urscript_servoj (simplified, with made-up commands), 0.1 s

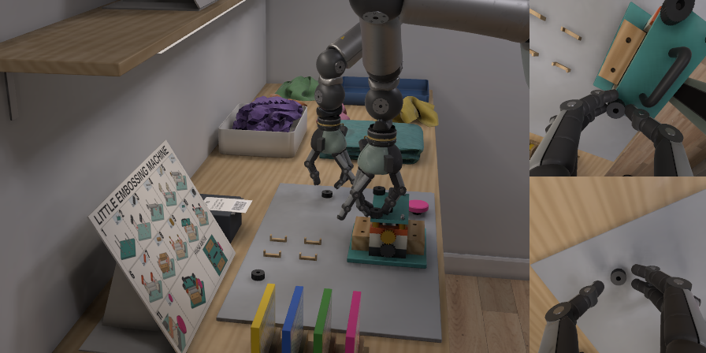R joints 86 36 -121 81 -57 1 -28, 560 -279 52, 0 0 -100, -96 28 0, 39, tips 0 -29 145, 23 28 146, 0 28 147, -23 100 131. L joints 103 14 -127 116 -54 -3 -149, 409 69 132, 1 1 -100, -91 -41 -1, 23, tips 0 19 144, 23 -8 144, 0 -23 147, -23 -88 140. Torso joints 879. Base. Camera 337 1568 765, 19 -92 -35, -98 -21 -1
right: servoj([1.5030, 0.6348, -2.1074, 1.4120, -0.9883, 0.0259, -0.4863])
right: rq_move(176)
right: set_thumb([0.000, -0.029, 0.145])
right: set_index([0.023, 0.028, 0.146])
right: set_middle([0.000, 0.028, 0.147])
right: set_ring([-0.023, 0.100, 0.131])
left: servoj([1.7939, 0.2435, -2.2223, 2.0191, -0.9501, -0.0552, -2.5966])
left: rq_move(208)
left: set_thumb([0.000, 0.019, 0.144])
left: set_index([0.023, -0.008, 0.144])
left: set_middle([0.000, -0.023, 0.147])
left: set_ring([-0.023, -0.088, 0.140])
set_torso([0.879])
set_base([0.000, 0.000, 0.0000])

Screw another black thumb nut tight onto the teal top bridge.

right: set_middle([0.000, 0.027, 0.147])
right: set_ring([-0.023, 0.103, 0.129])
left: servoj([1.7856, 0.2527, -2.2100, 2.0171, -0.9612, -0.0553, -2.4826])
left: rq_move(205)
left: set_index([0.023, -0.009, 0.144])
left: set_middle([0.000, -0.023, 0.146])
left: set_ring([-0.023, -0.090, 0.139])
set_base([0.000, 0.000, 0.0001])
